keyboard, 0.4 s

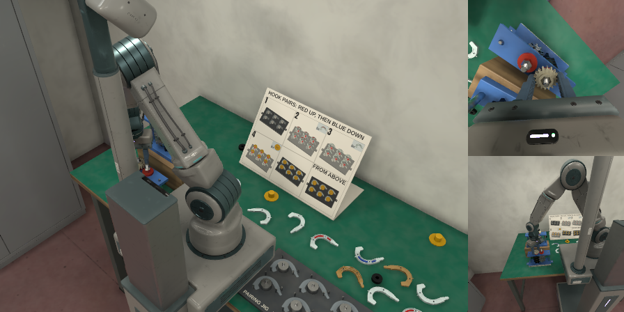R -327 1008 1130, -1 100 -1, -100 -1 -5, 43. Base. Camera 1971, -1 66 75, 100 1 0

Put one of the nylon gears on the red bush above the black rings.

> z15
